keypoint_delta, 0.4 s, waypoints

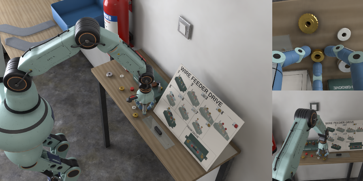R 53 1346 1116, 0 100 -1, 7 1 100, 29, tips 0 -23 146, 19 11 146, -20 11 146. Base. Camera 1361, 0 73 68, 100 -1 0

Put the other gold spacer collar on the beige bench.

R500491500500500493500500507t500497500i504502500m498502500
